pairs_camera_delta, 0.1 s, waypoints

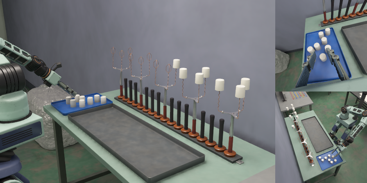R -383 2 1899, 58 53 62, 60 23 -76, 46. Base. Camera 696, -2 -95 -32

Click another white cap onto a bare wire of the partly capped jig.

position x=+1 y=+24 z=+8 grip=-3 | base forward=+0 left=+0 turn_left=+0.0
